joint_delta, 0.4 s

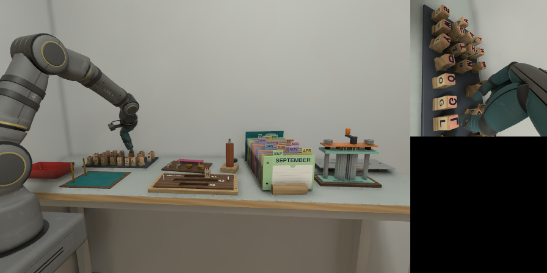R joints 15 22 1 98 42 38 -90, 557 -45 79, 13 -14 -98, 73 69 0, 13, tips 13 21 104, 13 58 105, 5 36 62. Torso joints 441. Base. Camera -308 -474 292, 98 12 -18, 12 -99 -2

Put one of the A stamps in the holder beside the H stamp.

R406577539389446495532501t500500500i500499500m500500500 B500500500
